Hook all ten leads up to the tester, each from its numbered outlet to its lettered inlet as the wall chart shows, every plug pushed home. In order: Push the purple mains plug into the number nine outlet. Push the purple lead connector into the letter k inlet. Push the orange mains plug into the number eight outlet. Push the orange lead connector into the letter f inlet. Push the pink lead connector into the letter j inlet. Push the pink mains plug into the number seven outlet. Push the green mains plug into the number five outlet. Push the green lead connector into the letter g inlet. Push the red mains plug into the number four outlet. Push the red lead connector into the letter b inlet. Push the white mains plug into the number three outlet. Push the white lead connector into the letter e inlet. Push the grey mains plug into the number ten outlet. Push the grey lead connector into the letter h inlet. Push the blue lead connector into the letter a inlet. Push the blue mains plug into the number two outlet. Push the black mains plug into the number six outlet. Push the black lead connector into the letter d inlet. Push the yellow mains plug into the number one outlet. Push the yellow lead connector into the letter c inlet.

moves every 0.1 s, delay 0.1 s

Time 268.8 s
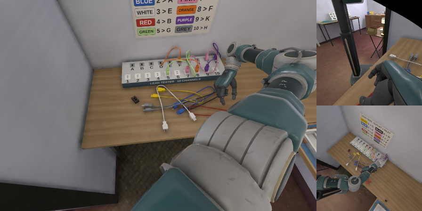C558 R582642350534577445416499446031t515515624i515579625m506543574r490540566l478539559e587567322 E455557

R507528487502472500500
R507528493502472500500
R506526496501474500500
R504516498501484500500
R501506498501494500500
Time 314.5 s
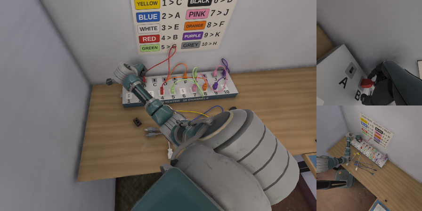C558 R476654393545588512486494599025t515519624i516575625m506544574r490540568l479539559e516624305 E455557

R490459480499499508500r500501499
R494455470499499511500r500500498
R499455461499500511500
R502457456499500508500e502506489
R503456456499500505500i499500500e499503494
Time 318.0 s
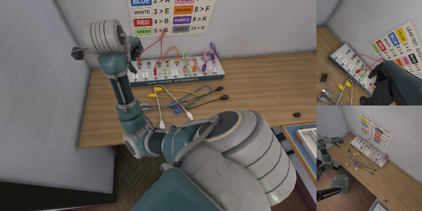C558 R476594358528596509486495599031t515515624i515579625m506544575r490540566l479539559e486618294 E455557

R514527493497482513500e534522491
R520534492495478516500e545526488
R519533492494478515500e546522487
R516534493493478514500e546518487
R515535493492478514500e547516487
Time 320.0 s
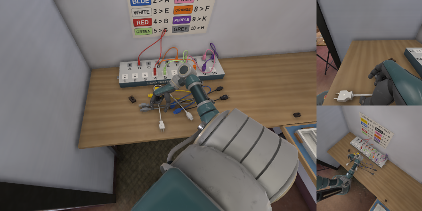C558 R500658348489580441402500517031t515515624i515579625m506544575r490540566l479539559e555624298 E455557

R504510482503500499500t500505500i500495500
R505512476504501499500t500505500i500495500
R504511477505501499500t500505500i500494500
R504512479504500499500t500504500i500494500
R503512482503500499500t500504500i500494500
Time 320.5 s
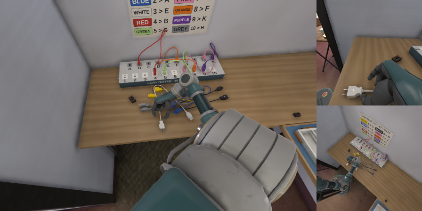C558 R502663339490584446402500518022t515520624i515573626m506544574r490540566l479539559e559626289 E455557

R502511486t500504500i500494500
R501509489t500504500i500494500
R501506494t500505500i500494500
Rt500505500i500494500
Rt500505500i501494500
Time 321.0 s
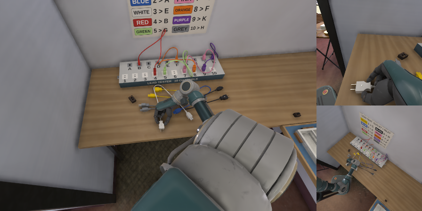C558 R503668334490585448402500518012t515526625i515564626m506544575r490540566l479539559e561627282 E455557

Rt500504499i501494499
Rt501514496i502486495m500500497r500500497l500500498
Rt503524491i504478490
Rt503526489i505476488m500500497l501500497
Rt503527489i504475488m500500497r500500497
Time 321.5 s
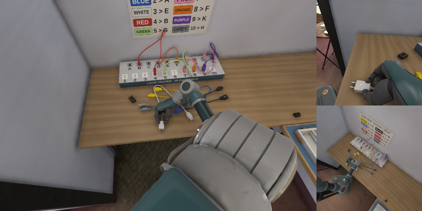C558 R503668334490585447402500518005t515531624i517558625m506544572r490540564l479539558e561627282 E455557

Rt503526490m500500497l501501498
Rm500500497r500500497l501501498
Rm500500497r500500497l500500498
R500494499501500500500m500500497l500500498
R502479499502500500500t504526490m500500497r500501497l500500498
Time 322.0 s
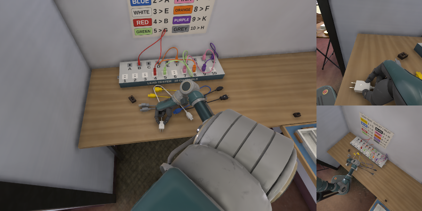C558 R503668334490585448402500518004t515532624i518558625m506544568r490540560l479540554e561627282 E455557

R508464500505499499500
R517454502511497498500m500500497r500501498l500501498
R525449503516495497500
R532446504520494497500m500501498r500501498e536478500
R534445505522494497500e538475499
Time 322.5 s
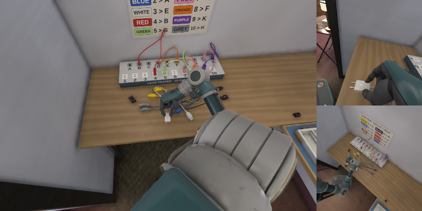C558 R511647337495593464401500513004t515532624i518558625m506544564r490541557l478541552e568623282 E455557

R534444506523494497500
R531444506522494497500t505526490r500502499l500501499e526479499
R526442506521494498500e527475502
R520441507520495499500e522477508
R514439508519496499500e516480515
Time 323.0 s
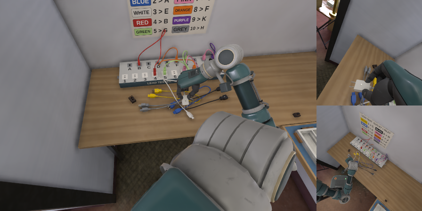C558 R527618342500600503400500503005t516532624i518558625m506545563r490543556l478542550e584611282 E455557

R508438508517496499500e517474521
R502436508516496499500e515471527
R500435508515497500500
R499435509515497500500
R499435509515497500500
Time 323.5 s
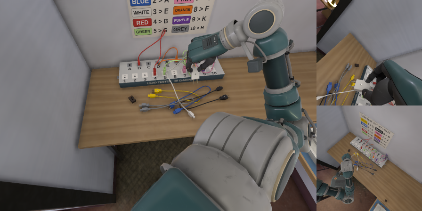C558 R530585348499595532400500496005t516532624i518558625m506545563r490543556l478542550e591598294 E455557

R498435509515497501500
R499435508515498501500
R499436508515498501500t505526490
R499436508515497501500
R499436509515497501500
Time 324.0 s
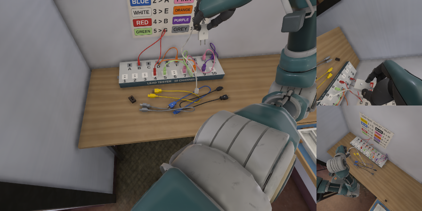C558 R530551354495583556400500491005t518532624i518558625m506545563r490543556l478542550e590581313 E455557

R499443508514497501500
R499466504
R499488500503500500500
Rt500526490
hold
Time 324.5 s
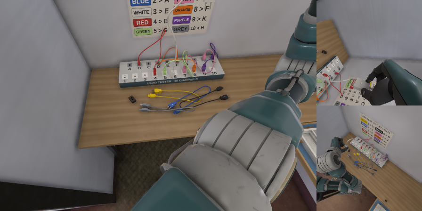C558 R529532358492573568401500488005t520532624i518558625m506545563r490543556l478542550e589567322 E455557

hold
hold
R499501499
hold
hold
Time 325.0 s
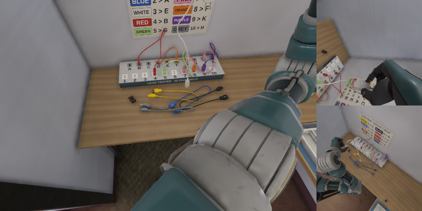C558 R529532358492573568401500489005t519532624i518558625m506545563r490543556l478542550e589567321 E455557

hold
R499499498
hold
hold
hold
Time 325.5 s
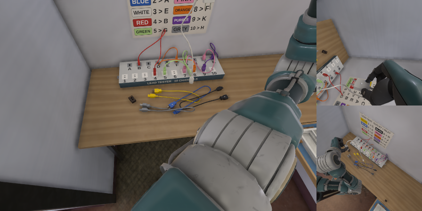C558 R529532358492573568401500489005t519532624i518558625m506545563r490543556l478542550e589567321 E455557

hold
hold
hold
hold
hold
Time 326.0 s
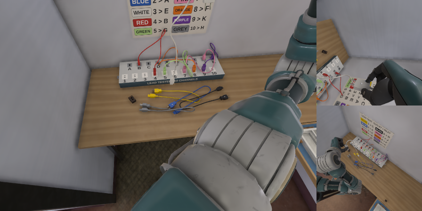C558 R529532358492573568401500489005t519532624i518558625m506545563r490543556l478542550e589567321 E455557

hold
hold
hold
hold
hold
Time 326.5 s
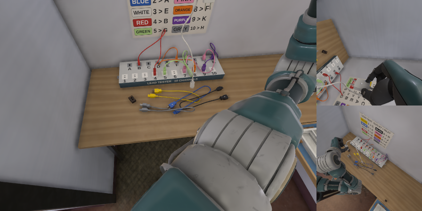C558 R529532358492573568401500489005t519532624i518558625m506545563r490543556l478542550e589567321 E455557

hold
hold
Rt500526490
hold
hold
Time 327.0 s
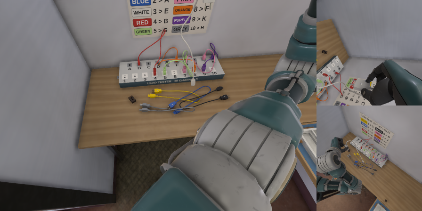C558 R529532358492573568401500489005t518532624i518558625m506545563r490543556l478542550e589567321 E455557

hold
hold
hold
hold
hold
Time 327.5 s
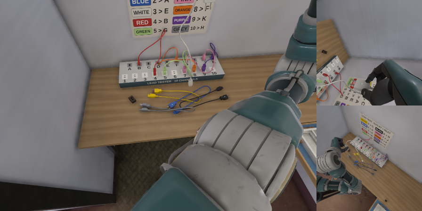C558 R529532358492573568401500489005t518532624i518558625m506545563r490543556l478542550e589567321 E455557

hold
hold
hold
hold
hold
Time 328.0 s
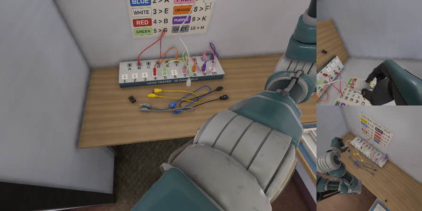C558 R529532358492573568401500489005t518532624i518558625m506545563r490543556l478542550e589567321 E455557

hold
hold
hold
hold
hold
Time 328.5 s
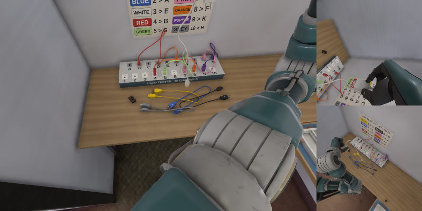C558 R529532358492573568401500489005t518532624i518558625m506545563r490543556l478542550e589567321 E455557

hold
hold
hold
hold
hold
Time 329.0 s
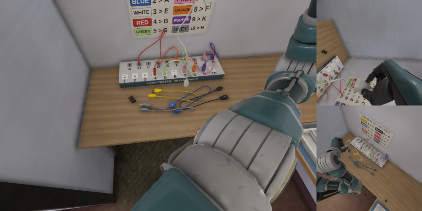C558 R529532358492573568401500489005t518532624i518558625m506545563r490543556l478542550e589567321 E455557

hold
hold
hold
hold
hold
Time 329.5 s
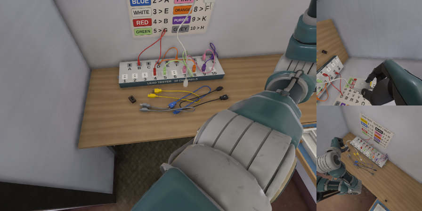C558 R529532358492573568401500489005t518532624i518558625m506545563r490543556l478542550e589567321 E455557

hold
hold
hold
hold
hold
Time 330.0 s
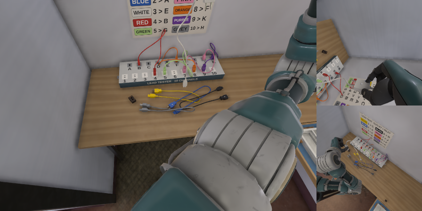C558 R529532358492573568401500489005t518532624i518558625m506545563r490543556l478542550e589567321 E455557

hold
hold
hold
hold
hold
R489498476493496499500e501489501
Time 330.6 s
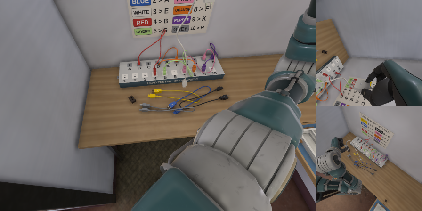C558 R529532358492573568401500489005t518532624i518558625m506545563r490543556l478542550e589567321 E455557

R479497454485492497500
R475500445482491496500
R479508450482492497500
R488523464485494497500
R496538478488497498500
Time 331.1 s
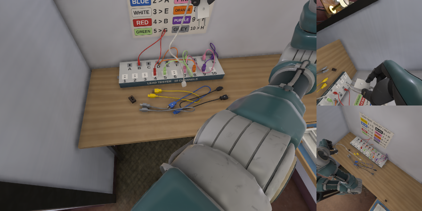C558 R521533338489586549403501478005t518532624i518558625m506545563r490543556l478542550e588560324 E455557

R503550489491500499500e507545479
R506556495493501499500e507551471
R507558500495502499500e505553465
R506558505496504499500e507548457
R504555513498507500500e509538454
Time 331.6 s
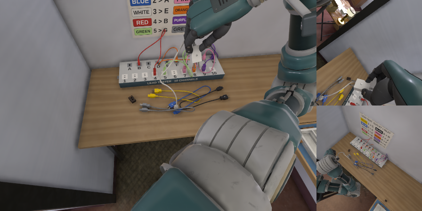C558 R522559332492593535403500477005t518532624i518558625m506545563r490543556l478542550e591580313 E455557

R502550520500511500500e506529459
R497542531503515501500t501526489i502476489e502522471
R491535540506519502500e499514482
R484531545508522502500e494511494
R477528546509524501500e493506505
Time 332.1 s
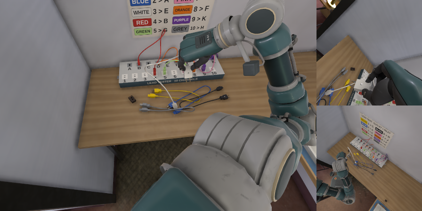C558 R522584345498593537400499498004t516532624i518558625m506545563r490543556l478542550e594593296 E455557

R470527543509526500500
R465526536510526500500
R464524526510524500500t504525490i503475488
R465522518509522499500
R468521511508521499500e483482541
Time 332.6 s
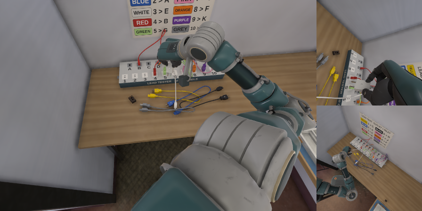C558 R509599365518587547409497541004t516533623i517559625m506545563r490543556l478542550e590591305 E455557

R474519506508520499500e477490537
R480518502507519498500e470510527
R481519501507519497500e457535516
R479525500507522496500t501523491i504477490e444551508
R477529502508525495500t501524491
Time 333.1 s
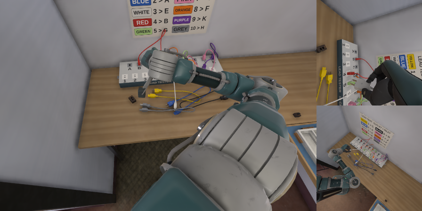C558 R497610368538579548428493569004t518532624i516559625m506545563r490543556l478542550e575593321 E455557

R478530506508527493500t500522492i503479491
R479529512507527493500t501524490i502476489
R479529518506525493500t502526489i503475488
R479527525505523493500i505475489
R481524531504520493500
